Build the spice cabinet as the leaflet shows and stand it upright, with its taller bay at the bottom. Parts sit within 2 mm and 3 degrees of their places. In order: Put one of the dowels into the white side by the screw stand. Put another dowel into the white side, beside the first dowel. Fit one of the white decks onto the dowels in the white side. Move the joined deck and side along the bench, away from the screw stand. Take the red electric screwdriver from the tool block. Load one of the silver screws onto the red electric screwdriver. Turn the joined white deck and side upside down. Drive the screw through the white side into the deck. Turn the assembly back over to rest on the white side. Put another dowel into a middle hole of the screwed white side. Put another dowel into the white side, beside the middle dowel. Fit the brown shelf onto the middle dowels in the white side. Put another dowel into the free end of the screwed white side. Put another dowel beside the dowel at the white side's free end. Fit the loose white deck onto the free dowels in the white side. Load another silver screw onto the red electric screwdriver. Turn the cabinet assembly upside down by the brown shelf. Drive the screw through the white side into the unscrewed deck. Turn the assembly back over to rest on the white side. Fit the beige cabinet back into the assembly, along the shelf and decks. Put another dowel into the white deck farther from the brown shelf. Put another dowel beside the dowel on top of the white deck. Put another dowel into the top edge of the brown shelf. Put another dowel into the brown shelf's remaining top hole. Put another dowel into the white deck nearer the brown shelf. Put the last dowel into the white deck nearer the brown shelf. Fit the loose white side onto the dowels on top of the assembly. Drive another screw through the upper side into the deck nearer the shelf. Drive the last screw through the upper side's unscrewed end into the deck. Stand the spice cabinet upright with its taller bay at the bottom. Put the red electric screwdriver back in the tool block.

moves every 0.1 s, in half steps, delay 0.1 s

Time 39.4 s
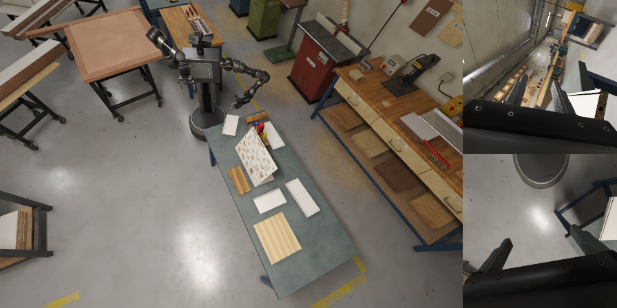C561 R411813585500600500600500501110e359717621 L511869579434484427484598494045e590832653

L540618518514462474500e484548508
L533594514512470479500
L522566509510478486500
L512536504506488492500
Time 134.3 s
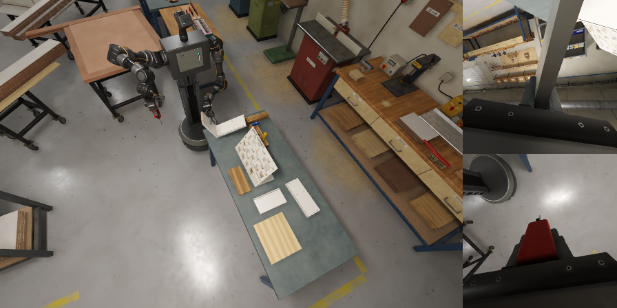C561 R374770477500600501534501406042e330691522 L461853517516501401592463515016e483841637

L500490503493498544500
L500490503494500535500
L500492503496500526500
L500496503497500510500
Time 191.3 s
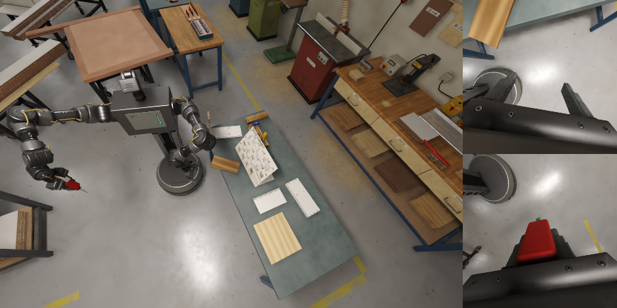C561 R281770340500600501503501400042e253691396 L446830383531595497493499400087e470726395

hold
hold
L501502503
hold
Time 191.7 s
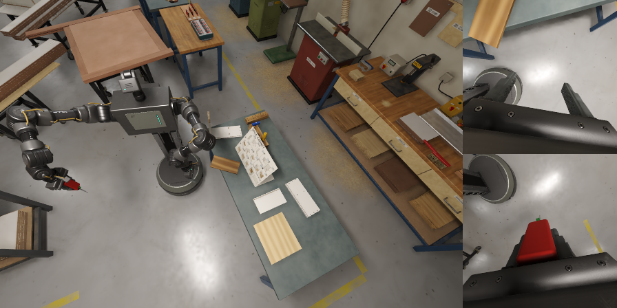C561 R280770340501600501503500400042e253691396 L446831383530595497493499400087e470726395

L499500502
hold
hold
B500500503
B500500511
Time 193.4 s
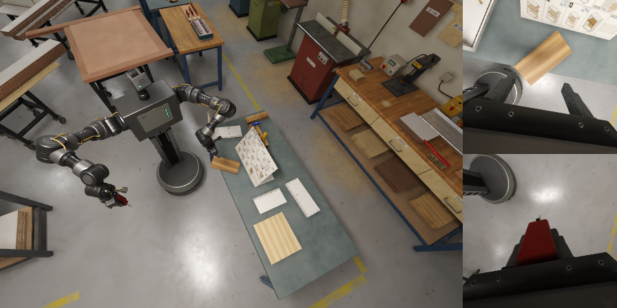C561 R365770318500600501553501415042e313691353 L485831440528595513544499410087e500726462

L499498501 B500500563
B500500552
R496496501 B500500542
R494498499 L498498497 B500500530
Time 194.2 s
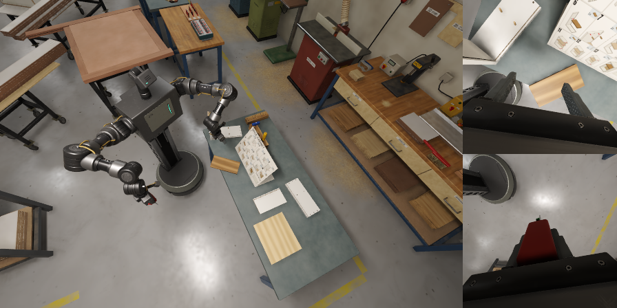C561 R393771323499600501568501427042e336691347 L489831464524595518560500420087e500726489

B456501488
B447501486
B444501486
B448501489
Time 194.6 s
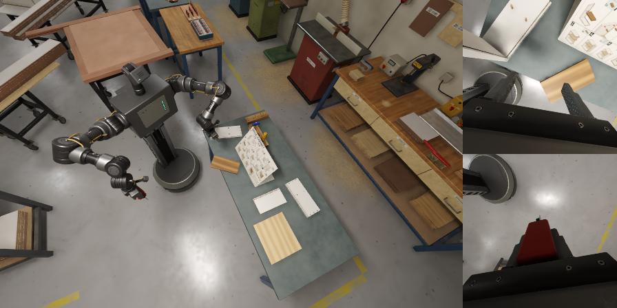C561 R368769337501600501565500424042e315691361 L469830474526595517557499418087e484726497

B460500491
B476500495
L515510490
hold
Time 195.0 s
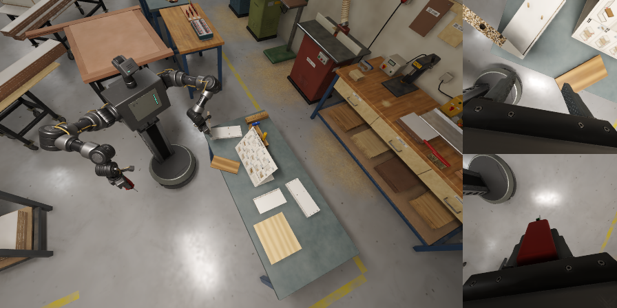C561 R359769343501600500564500423042e304691369 L463830479526595516556499417087e475726502

hold
hold
hold
hold
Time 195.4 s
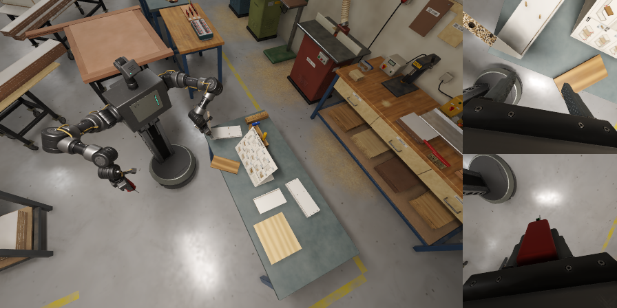C561 R360770342500600501564500423042e305691369 L464830478526595516556499417087e476726501

hold
hold
L492524474487504502500
L478548450473508504500
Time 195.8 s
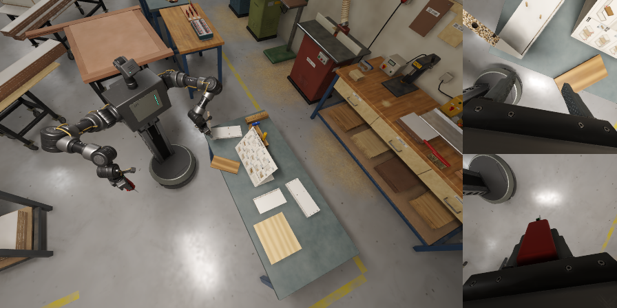C561 R361770341500600501564501423042e304691369 L464832476526596514555497417087e476727502

L463572428461514507500
L459582414452516508500
L460590406450516505500e517604510
L466594407452512501500e506608505
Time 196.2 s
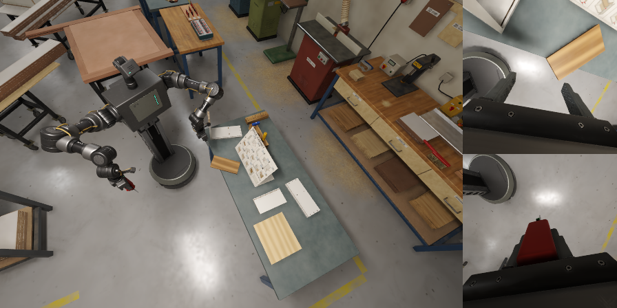C561 R360770342500600501564500423042e304691369 L456847460521596484548475416087e479743503

L474596412459508494500e494612492
L483598418465504485491e484634494
L489600423471498476500e469636480
L495604428477494470480
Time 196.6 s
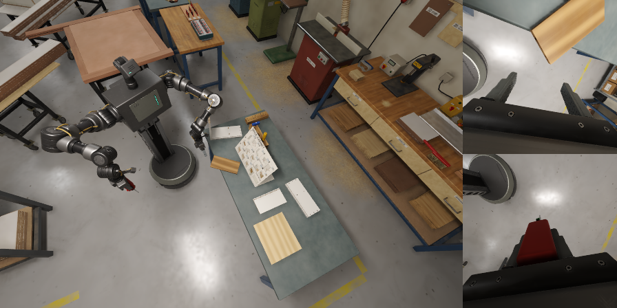C561 R360770342500600501564500423042e304691369 L452869442531586460541450424071e476767500

L500604432480488460500
L504602439482484452489
L504592449481482447500
L505578461480480446492
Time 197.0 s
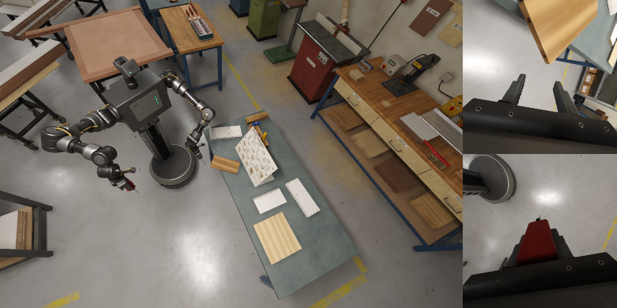C561 R360770341500600501564500423042e304691369 L453887431556570456532433433053e459791488

L505562475477478448500
L504550488473478450500
L508532504467476455500
L510514518462474458500
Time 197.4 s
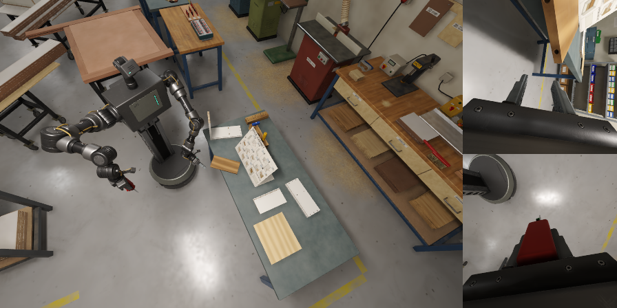C561 R360770342500600501564500423042e304691369 L455897428581540457515415450045e435811483

L513492537456474467500
L516478552453474474500
L522468560452474482500
L522468560455476487500
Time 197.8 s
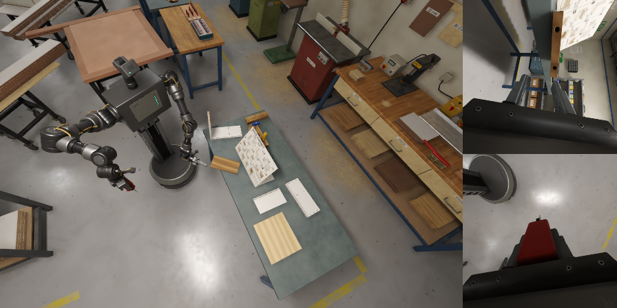C561 R360770341500600501564500423042e304691369 L458894437593511466505402480045e425820487

L518472551463482489500
L510480537474486491500
L505488518487492495500
hold
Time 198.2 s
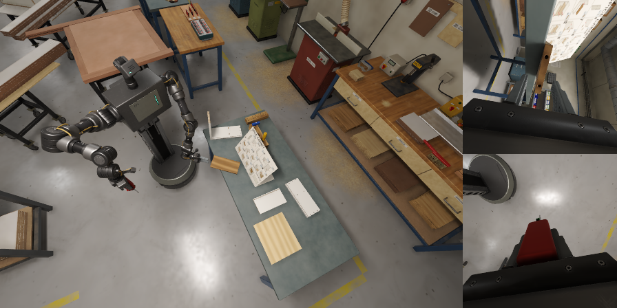C561 R360770342500600501564500423042e304691369 L461890444597500475500400500045e426822491

hold
hold
L523498494500502500500
L545498488498502501493
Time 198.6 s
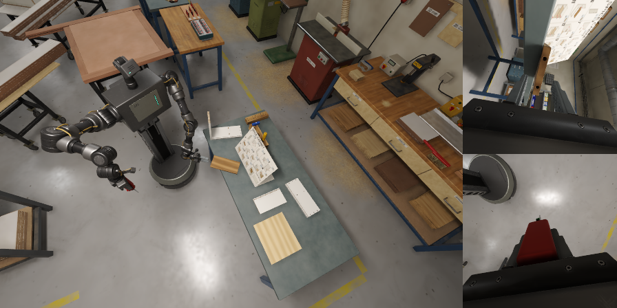C561 R360770342500600501564500423042e304691369 L463890444597500474500400500045e426822491

L560498486498502501500
L556500486500502500488
L550500488
L541498489
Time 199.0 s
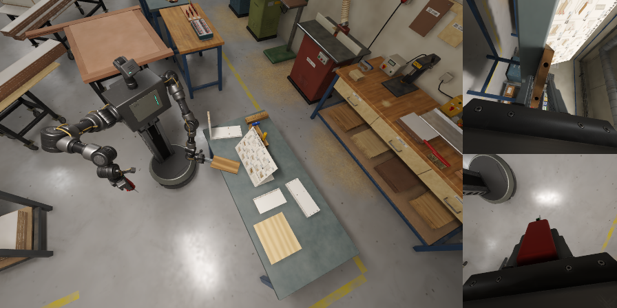C561 R360770341500600501564500423042e304691369 L473890441596500473500400500028e428820490

L523498494
L509500499
hold
hold
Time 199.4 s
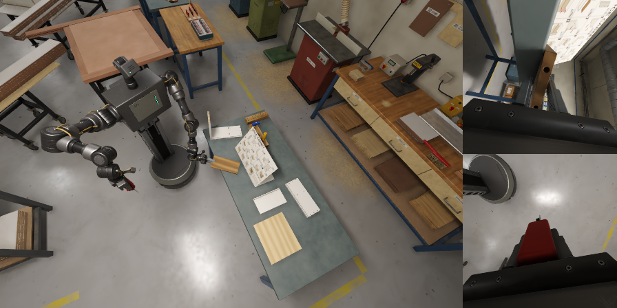C561 R360770342500600501564500423042e304691369 L476890441596500473500400500028e428820490

hold
L503498501500500500496
L507498500
L511498498
L512500497
L512500497
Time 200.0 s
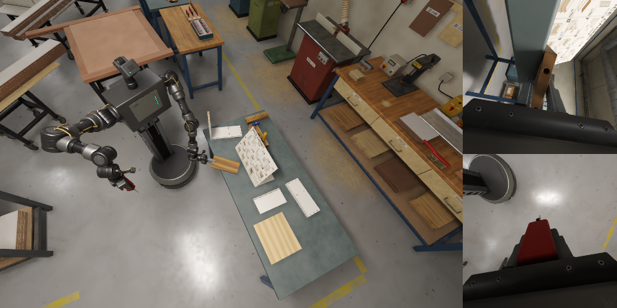C561 R360770342500600501564500423042e304691369 L478889440596500473500400500024e428820490

L509500499
hold
hold
L498500501501500502476
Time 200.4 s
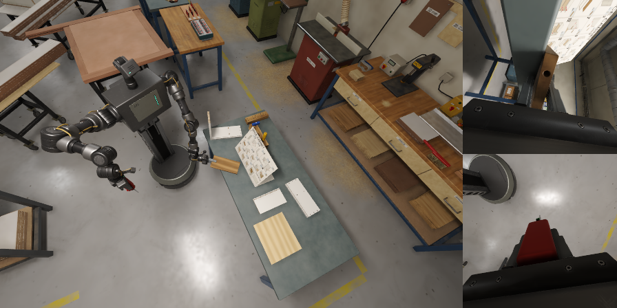C561 R360770342500600501564500423042e304691369 L479889440596500473500400500024e428820490

hold
hold
hold
hold
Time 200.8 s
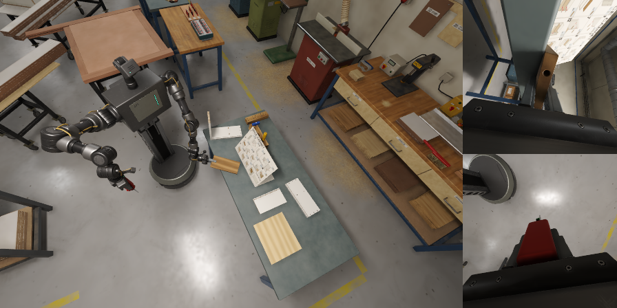C561 R360770342500600501564500423042e304691369 L479889440596500473500400500016e429820490

hold
L501474502
L501448502
L507424500
L510422500503500498500
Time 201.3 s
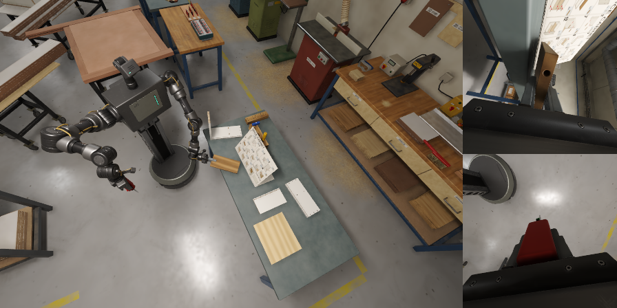C561 R361770341500600501564501423042e304691369 L479880440596502473502400499016e440813490

L524418500516506499500
L543418500529512500500
L562416502543518502500
L571416505550520502500
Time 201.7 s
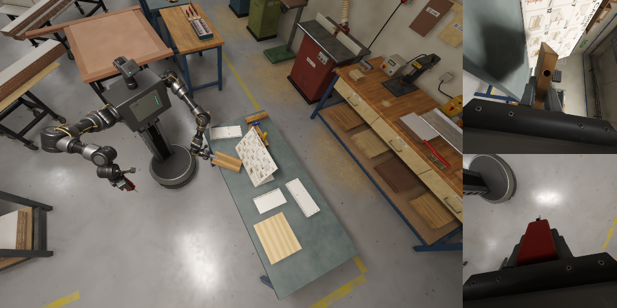C561 R360770341500600501564500423042e304691369 L486867440594510467504402481016e458797493

L569418509554522502500
L559426516554522502500
L546434525553520500500
L537438533553520500500e546414532
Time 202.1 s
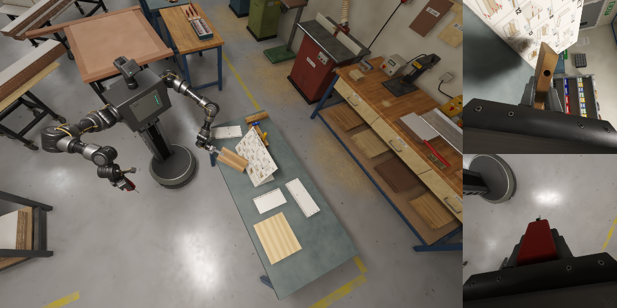C561 R361770341500600501564501423042e304691369 L498853442587528460502417445016e474775501

L529448539553522500500e534414525
L525448541553524500500e526408524
L517454546553524500500e528414537
L509454549552524501500e527422547
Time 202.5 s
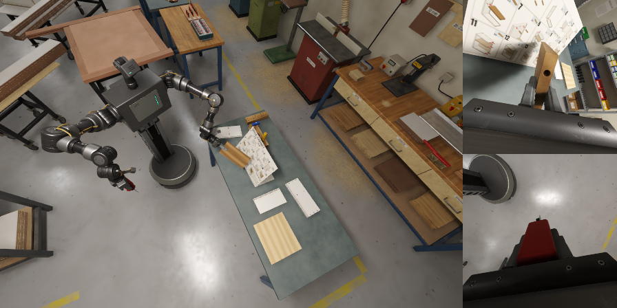C561 R360770341500600501564501423042e304692369 L503842452578548461491447416016e481757506

L500456553550526502500e523432562
L491458557549530505500e525440575
L482458558548534506500e524450585
L473460560544534508500e515460586
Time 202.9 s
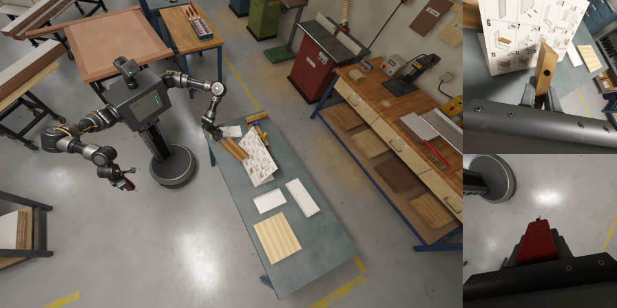C561 R360770342500600501564501423042e304691369 L501836461569563464476473407016e485744521

L462460562543536510500e512472586
L456460564541538511500e509478584
L453462566538542513500
L450464568535544515500
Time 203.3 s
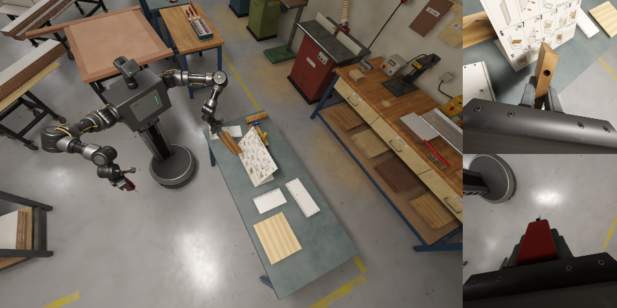C561 R360770341500600501564501423042e304691369 L493828474553579469453497412016e487738538

L446466570530546519500
L445468572525546519500
L452470576523548520500
L465474580523550520500
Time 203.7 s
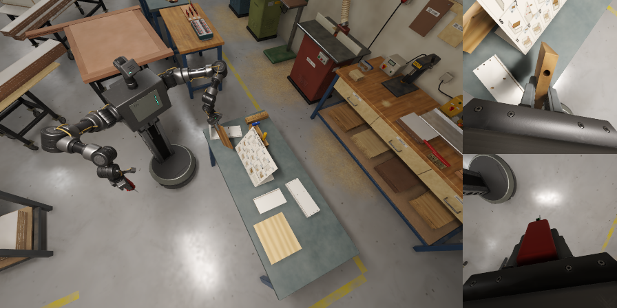C561 R360770342500600501564501423042e304691369 L483822488532591472427504432016e485733558

L495480588523550520500
L527488593525546519500e471500592
L559496598527542515500
L580500596528540512500
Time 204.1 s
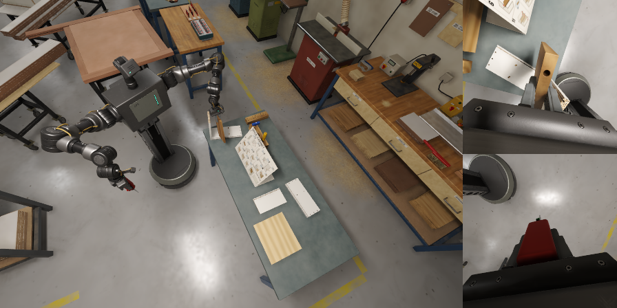C561 R360770342500600501564500423042e304691369 L486819506510598482408502460016e479733576

L588504590527536511500
L587506581523532509500
L567518563518524505500
L545532544512516504500e508502483
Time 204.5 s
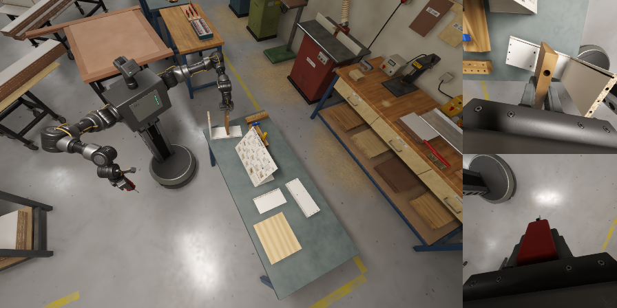C561 R361770342500600501564500423042e304691369 L503822523500600498402500483016e479734578

L522540521
L509540506
L500526500502500499500
hold
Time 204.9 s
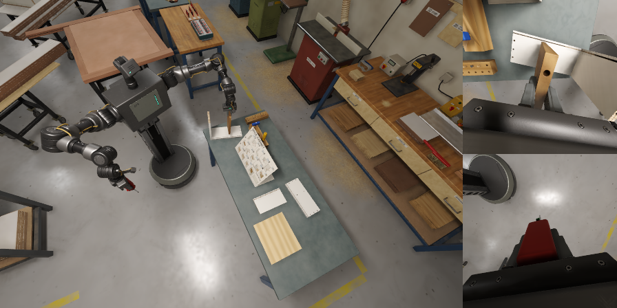C561 R361770342500600501564501423042e304691369 L505829525500600500401500485016e480736575

hold
L498496501
hold
L500498500
L503500501
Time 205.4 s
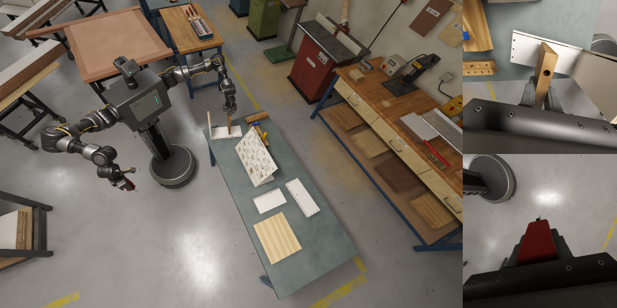C561 R360770342500600501564500423042e304691369 L505829525500600500401500485016e480736575

hold
L500502500
L499504498
L500508500
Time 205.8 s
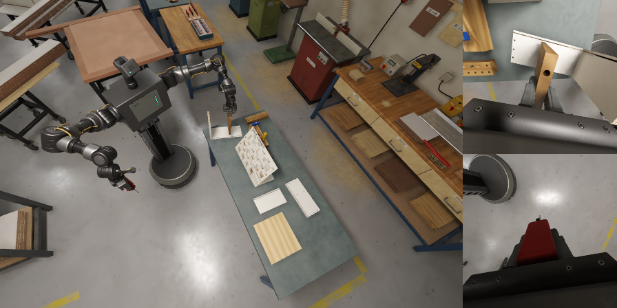C561 R360770342500600501564500423042e304691369 L505830525500600500401500485016e481736574

L498508501e501514502
L498510501e501518504
L498510501
L501510502
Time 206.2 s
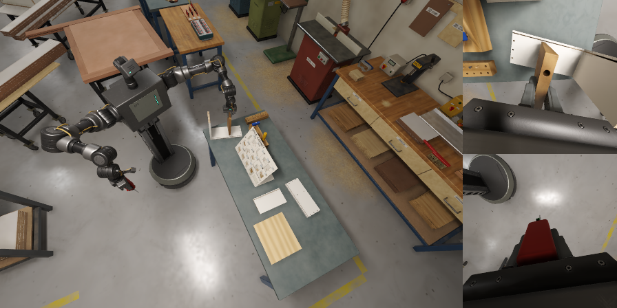C561 R360770342500600501564500423042e304691369 L505832525500600500401500485016e481739574

L501512502
L501516502
L501518502
L501518502
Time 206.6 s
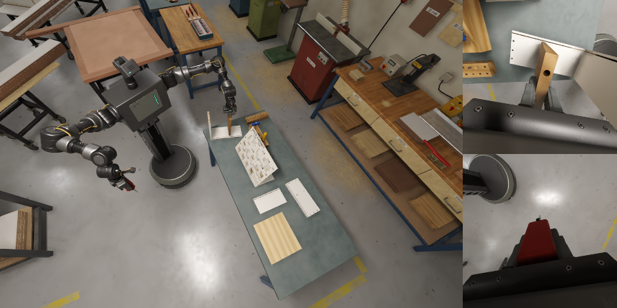C561 R360770342500600501564500423042e304691369 L505834525500600500401500485016e481739574

L501520502
L501522502
L501522502
L503500501
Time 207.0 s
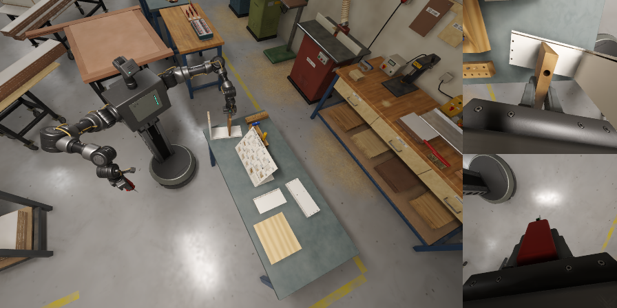C561 R360770342500600501564500423042e304691369 L505835525500600501401500485016e482740573

L501498502
hold
hold
hold
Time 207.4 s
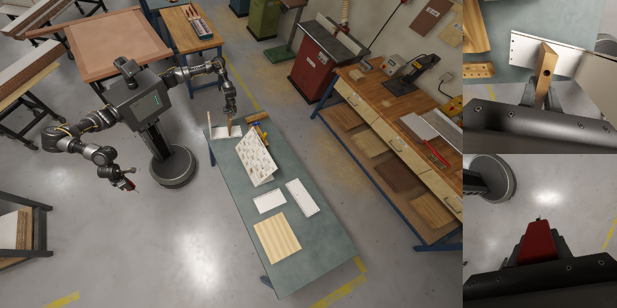C561 R361770342500600501564501423042e304691369 L505835525500600500401500485016e481740574

hold
L500500500500500500510
L498500501500500500505
hold
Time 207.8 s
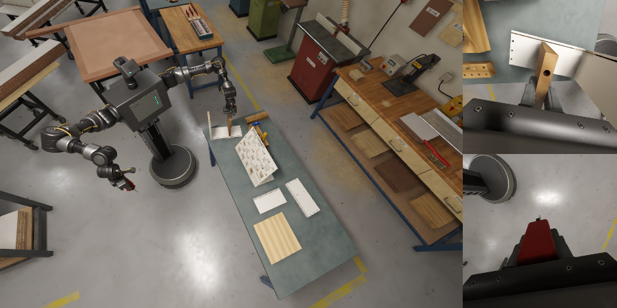C561 R360770342500600501564500423042e304691369 L505835525500600500401500485021e481740574

hold
L500500500500500500491
L500514500
L500532500498500501505
